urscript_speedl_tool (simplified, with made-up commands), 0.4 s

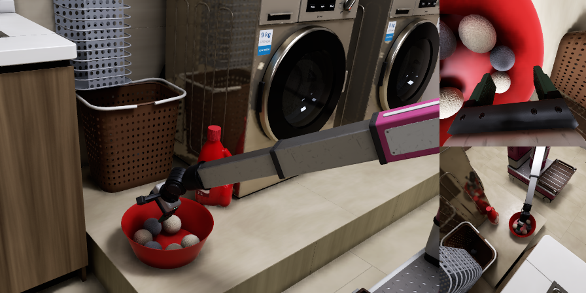R -155 836 1250, -40 84 37, -60 -54 59, 72. Camera 965, 3 42 91, 100 -7 0

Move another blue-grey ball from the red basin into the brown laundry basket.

speedl(in_tool([-0.003, -0.052, 0.110, 0.01, -0.02, -0.01]), a=5)
rq_move(61)
